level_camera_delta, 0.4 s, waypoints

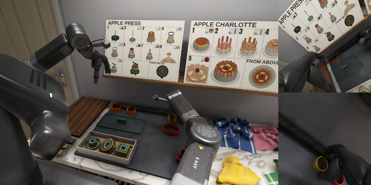R 187 598 802, 2 100 7, 30 -7 95, 56, tips 15 12 124, 24 82 126, 7 82 125, -10 40 66, -21 39 59. L -177 300 716, 0 100 0, -30 0 -95, 96, tips 15 12 123, 23 -106 124, 6 -106 125, -10 -40 66, -21 -39 60. Base. Camera 1505, -1 48 88, 100 2 0

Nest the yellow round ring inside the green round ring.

R500503500500500500499t500501500i500499500m500499500r500500500l500500500 L500500500500500500500t500500500i500500500r500500500l500500500 B500500500
